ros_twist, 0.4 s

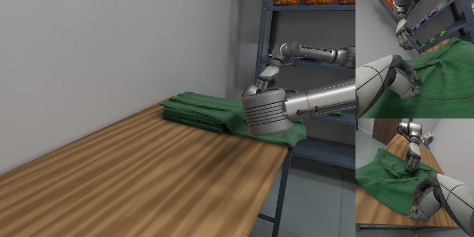R 619 -264 94, 1 4 -100, 28 96 4, 41, tips 14 22 134, 25 79 135, 6 80 135, -11 81 132. L 596 -42 34, 12 -29 -95, -34 89 -31, 15, tips 16 -35 134, 25 -66 135, 7 -67 135, -11 -65 132. Base. Camera 234 1051 475, 53 -76 -36, -82 -57 0

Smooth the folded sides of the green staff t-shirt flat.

right_twist: {linear: {x: 0.000, y: 0.000, z: 0.000}, angular: {x: 0.00, y: 0.00, z: 0.00}}
right_gripper: {position: 0.042}
right_thumb: {thumb_x: 0.000, thumb_y: 0.000, thumb_z: 0.000}
right_index: {index_x: 0.000, index_y: 0.000, index_z: 0.000}
right_middle: {middle_x: 0.000, middle_y: 0.000, middle_z: 0.000}
right_ring: {ring_x: 0.000, ring_y: 0.000, ring_z: 0.000}
left_twist: {linear: {x: 0.002, y: -0.005, z: 0.003}, angular: {x: 0.00, y: 0.00, z: 0.00}}
left_gripper: {position: 0.002}
left_thumb: {thumb_x: 0.001, thumb_y: -0.013, thumb_z: -0.002}
left_index: {index_x: -0.001, index_y: 0.010, index_z: -0.001}
left_middle: {middle_x: 0.000, middle_y: 0.008, middle_z: -0.001}
left_ring: {ring_x: 0.000, ring_y: 0.011, ring_z: 0.000}
cmd_vel: {linear: {x: 0.000, y: 0.000}, angular: {z: 0.000}}
